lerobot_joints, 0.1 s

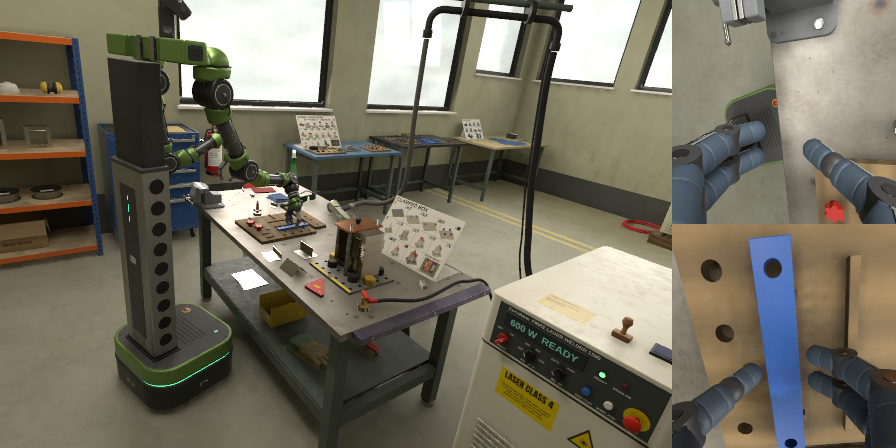R joints -4 22 56 -38 -92 -69, 563 -252 794, -1 0 -100, 24 97 0, 36, tips 0 -27 146, 12 26 147, -12 26 147. L joints -9 0 116 7 -94 164, 445 161 971, -26 13 -96, 85 -43 -29, 30, tips 0 24 146, 12 -23 147, -12 -23 147. Torso joints 719. Base. Camera -952 -1634 1617, 75 55 -36, 62 -78 10
{"right_j1.pos": -4.3, "right_j2.pos": 21.8, "right_j3.pos": 56.2, "right_j4.pos": -37.6, "right_j5.pos": -92.4, "right_j6.pos": -68.5, "right_grip.pos": 28, "right_thumb_x.pos": 0.0, "right_thumb_y.pos": -26.7, "right_thumb_z.pos": 145.7, "right_index_x.pos": 11.5, "right_index_y.pos": 26.1, "right_index_z.pos": 146.7, "right_middle_x.pos": -11.5, "right_middle_y.pos": 26.3, "right_middle_z.pos": 146.7, "left_j1.pos": -9.2, "left_j2.pos": 0.5, "left_j3.pos": 116.3, "left_j4.pos": 6.9, "left_j5.pos": -94.4, "left_j6.pos": 164.3, "left_grip.pos": 24, "left_thumb_x.pos": 0.0, "left_thumb_y.pos": 23.9, "left_thumb_z.pos": 145.7, "left_index_x.pos": 11.5, "left_index_y.pos": -23.3, "left_index_z.pos": 146.8, "left_middle_x.pos": -11.5, "left_middle_y.pos": -23.1, "left_middle_z.pos": 146.5, "t1.pos": 718.7, "forward.pos": 0.0, "left.pos": 0.0, "turn_left.pos": 0.0}

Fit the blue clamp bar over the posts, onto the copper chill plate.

{"right_j1.pos": -4.4, "right_j2.pos": 21.6, "right_j3.pos": 55.9, "right_j4.pos": -37.6, "right_j5.pos": -91.9, "right_j6.pos": -68.1, "right_grip.pos": 29, "right_thumb_x.pos": 0.0, "right_thumb_y.pos": -26.7, "right_thumb_z.pos": 145.7, "right_index_x.pos": 11.5, "right_index_y.pos": 26.3, "right_index_z.pos": 146.7, "right_middle_x.pos": -11.5, "right_middle_y.pos": 26.7, "right_middle_z.pos": 146.7, "left_j1.pos": -9.2, "left_j2.pos": 0.4, "left_j3.pos": 116.4, "left_j4.pos": 6.9, "left_j5.pos": -94.4, "left_j6.pos": 164.3, "left_grip.pos": 24, "left_thumb_x.pos": 0.0, "left_thumb_y.pos": 23.8, "left_thumb_z.pos": 145.8, "left_index_x.pos": 11.5, "left_index_y.pos": -23.4, "left_index_z.pos": 147.0, "left_middle_x.pos": -11.5, "left_middle_y.pos": -23.0, "left_middle_z.pos": 146.2, "t1.pos": 718.8, "forward.pos": 0.0, "left.pos": -0.1, "turn_left.pos": 0.0}
